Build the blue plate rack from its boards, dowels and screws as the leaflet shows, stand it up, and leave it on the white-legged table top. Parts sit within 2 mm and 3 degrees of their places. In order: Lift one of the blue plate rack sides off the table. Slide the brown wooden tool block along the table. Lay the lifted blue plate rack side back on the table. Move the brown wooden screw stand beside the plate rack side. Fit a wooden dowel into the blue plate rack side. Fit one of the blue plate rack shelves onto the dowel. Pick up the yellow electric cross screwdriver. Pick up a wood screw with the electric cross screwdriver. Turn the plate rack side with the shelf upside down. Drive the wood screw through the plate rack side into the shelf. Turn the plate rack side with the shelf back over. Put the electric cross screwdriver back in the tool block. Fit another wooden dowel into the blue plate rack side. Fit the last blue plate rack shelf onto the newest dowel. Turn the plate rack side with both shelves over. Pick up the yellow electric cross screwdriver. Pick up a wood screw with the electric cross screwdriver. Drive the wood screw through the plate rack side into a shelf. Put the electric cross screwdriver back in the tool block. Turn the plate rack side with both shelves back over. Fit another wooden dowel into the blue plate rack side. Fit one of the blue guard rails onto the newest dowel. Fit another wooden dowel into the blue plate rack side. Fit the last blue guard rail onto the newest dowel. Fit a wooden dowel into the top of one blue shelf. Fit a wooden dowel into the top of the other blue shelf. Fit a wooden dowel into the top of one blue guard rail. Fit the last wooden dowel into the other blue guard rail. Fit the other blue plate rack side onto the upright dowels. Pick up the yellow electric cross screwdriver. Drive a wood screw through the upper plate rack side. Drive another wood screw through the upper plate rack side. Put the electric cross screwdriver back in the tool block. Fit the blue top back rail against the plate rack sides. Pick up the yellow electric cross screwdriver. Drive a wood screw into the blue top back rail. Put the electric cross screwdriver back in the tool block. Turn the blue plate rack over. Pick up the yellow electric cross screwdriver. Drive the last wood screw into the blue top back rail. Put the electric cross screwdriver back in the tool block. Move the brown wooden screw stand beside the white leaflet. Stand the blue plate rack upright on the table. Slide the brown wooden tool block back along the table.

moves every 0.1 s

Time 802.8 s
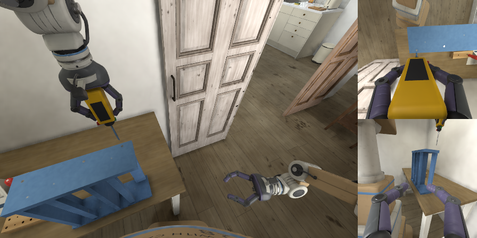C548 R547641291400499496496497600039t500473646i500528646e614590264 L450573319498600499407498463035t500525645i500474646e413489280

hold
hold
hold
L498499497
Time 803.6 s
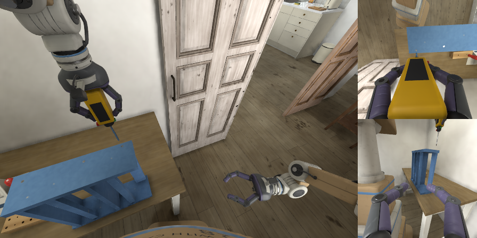C548 R547641291400499496496497600039t500473646i500528646e614590264 L450573319498600499407498463035t500525645i500474646e412490280

B496510500
L498498498 B493522500
B489533499
B486541499
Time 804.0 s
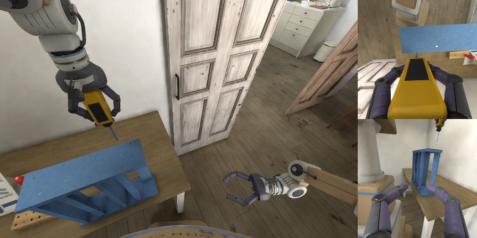C548 R546642291400499495496497600039t500473646i500528646e615590264 L448573319498600499407498463035t500525645i500474646e412490280

B484547499
B482552499
B481553499
B482550499
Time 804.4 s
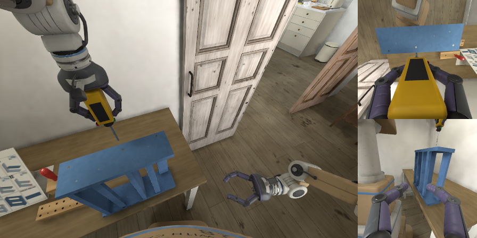C548 R548641291400499496496497600039t500473646i500528646e617590265 L450573319498600499407498463035t500525645i500474646e415490281

B484545499
B487539500
B490529500
B494517500
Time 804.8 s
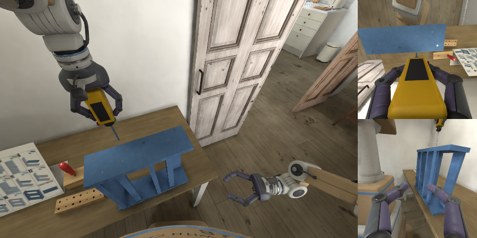C548 R548641291400499496496497600039t500473646i500528646e617590265 L450573320499600499407499463035t500525645i500474646e415490281

hold
hold
hold
hold
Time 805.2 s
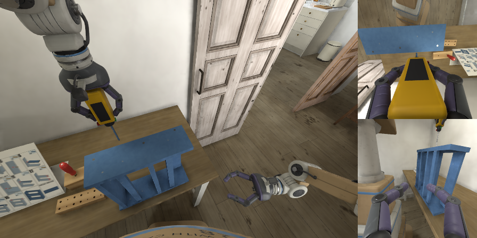C548 R547641291400499496496497600039t500473646i500528646e613589264 L450573319498600499407498463035t500525645i500474646e412490280

hold
hold
hold
hold
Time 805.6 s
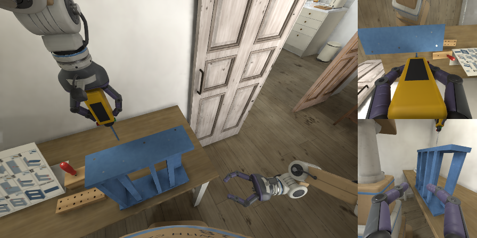C548 R548641291400499496496497600039t500473646i500528646e614590264 L450573319498600499407498463035t500525645i500474646e413490280

L509503510504496496500
L516508522508490492500
L515514535509482487500
L508518542507475483500
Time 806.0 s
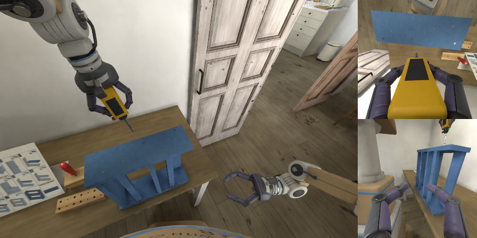C548 R547641291400499496496497600039t500473646i500528646e614590264 L456578331511599509417514447035t500525645i500474646e410495284

L493524543504470483500
L479529539501468486500
L469533530499469490500e481531508
L464537522497471493500e483530506
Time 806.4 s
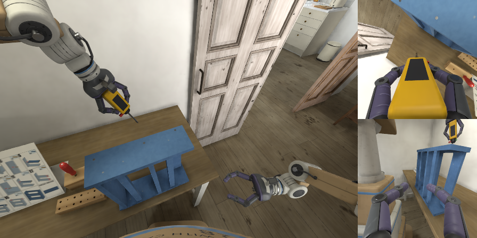C548 R548641291400499496496497600039t500473646i500528646e614589264 L448592347523596517452526416035t500525645i500474646e402509289

L461539514496474495500e484530505
L460539508496476497500e486528503
L459539502495477499500
L459539497494479500500
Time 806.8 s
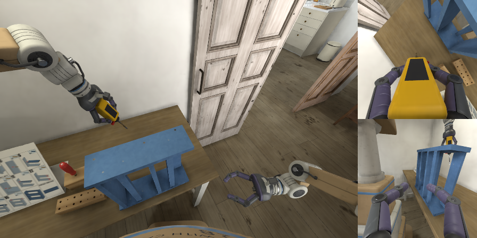C548 R548641291400499496496497600039t500473646i500528646e615589264 L431609350520596517485520403035t500525645i500474646e395520290

L459539492494480501500
L461538489494481502500
L462537485494483503500
L462536481494484504500
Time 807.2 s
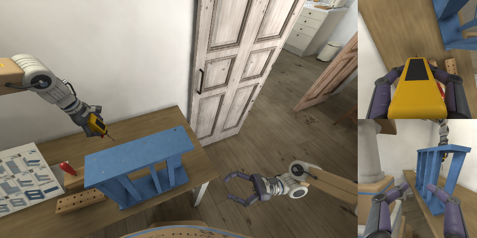C548 R548641291400499496496497600039t500473646i500528646e615589264 L414627346513598512511511401035t500525645i500474646e390531289

L462534478493484505500
L462533476493484505500
L464532473493485505500e493527495
L465530471493487506500e494526494
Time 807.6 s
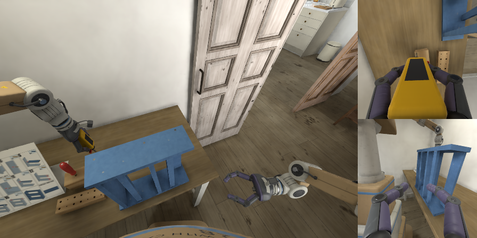C548 R548641291400499496496497600039t500473646i500528646e615590264 L397642335504600503533501406035t500525645i500474646e387541287

L470525473494489506500e497518495
L477518478496491504500e498511498
L487509486498495503500
hold
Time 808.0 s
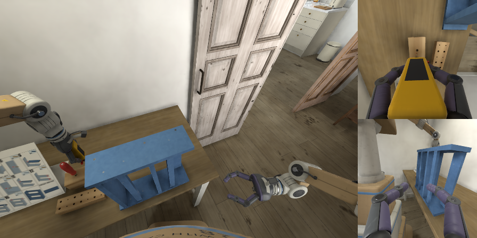C548 R548641291400499496496497600039t500473646i500528646e615590264 L389650328499600498543499410035t500525645i500474646e385547285

hold
L501497499500500500500
hold
L501498499
L503501499501500499500
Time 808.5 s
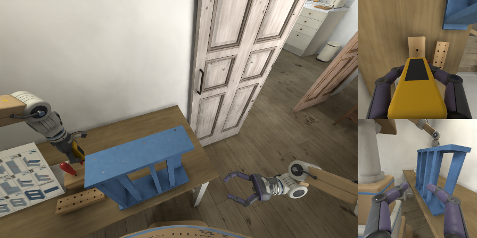C548 R548641291400499496496497600039t500473646i500528646e615590264 L389650328499600498543499410035t500525645i500474646e385547285

L505503499501500498500
L504504498
L502504499
L501504499
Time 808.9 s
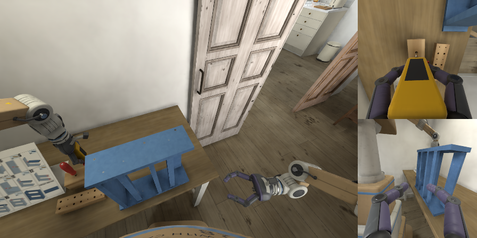C548 R548641291400499496496497600039t500473646i500528646e615590264 L390653328501600499543498410035t500525645i500474646e385549285

L501503498
L501501498
hold
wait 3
L501497499
